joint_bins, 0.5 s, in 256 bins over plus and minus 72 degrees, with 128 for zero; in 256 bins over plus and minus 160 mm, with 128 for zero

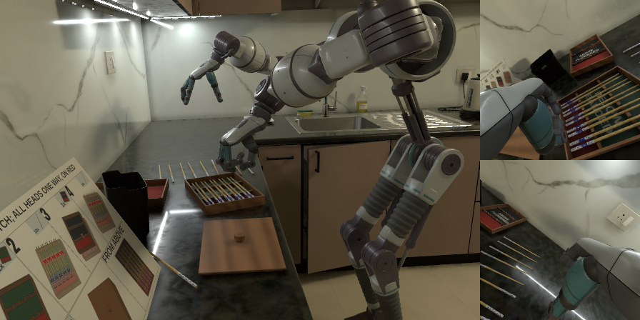R joints 74 65 -40 121 -124 82 -135, 676 -332 1066, 0 0 -100, 100 0 0, 119, tips 21 -14 152, 30 130 154, 6 130 154. L joints 122 55 -118 128 41 -78 100, 630 231 918, -1 8 -100, -96 -29 -1, 3, tips 24 -42 133, 27 -75 136, 8 -54 93. Torso joints 470. Base. Camera 814 1361 1284, -16 -95 -28, -98 18 -4

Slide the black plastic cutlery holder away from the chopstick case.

128 128 128 128 128 128 128 255 128 128 128 128 128 128 128 128 128 128 128 128 128 128 128 128 248 127 171 143 132 88 143 128 69 177 128 128 128 128
